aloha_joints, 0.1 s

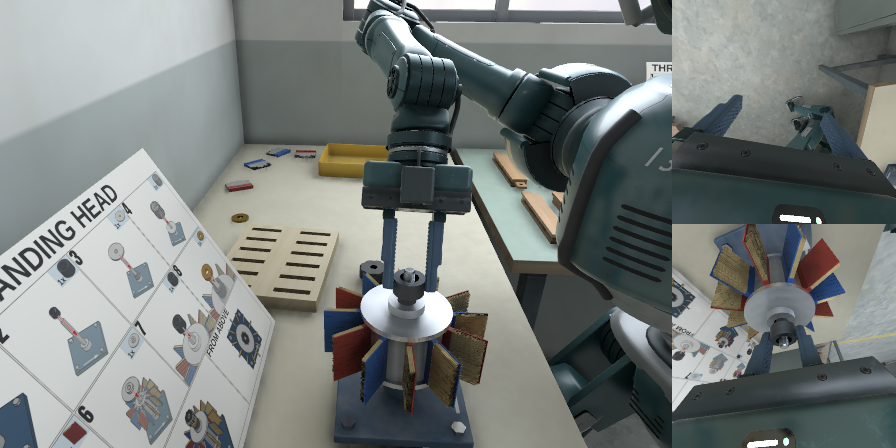R joints 117 33 -99 125 -76 54 17, 342 15 167, 13 48 -87, -97 25 0, 33. L joints 140 25 66 116 50 70 94, -4 561 175, -1 0 -100, 84 -54 -1, 110. Torso joints 283. Base. Camera 472 428 449, -11 -88 -45, -99 12 0
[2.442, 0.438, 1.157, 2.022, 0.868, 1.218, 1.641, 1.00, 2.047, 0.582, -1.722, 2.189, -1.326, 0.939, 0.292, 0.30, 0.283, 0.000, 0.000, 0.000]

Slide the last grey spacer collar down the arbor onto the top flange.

[2.442, 0.438, 1.157, 2.022, 0.868, 1.217, 1.641, 1.00, 2.036, 0.580, -1.733, 2.196, -1.348, 0.929, 0.301, 0.17, 0.283, 0.000, 0.000, 0.000]
